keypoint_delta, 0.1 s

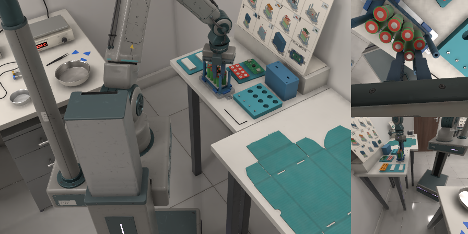R 97 1015 1235, 0 100 0, 96 0 -27, 17. Base. Camera 1899, -4 70 71, 100 6 0

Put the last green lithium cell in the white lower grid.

R500501500516500495484500505 B500500500
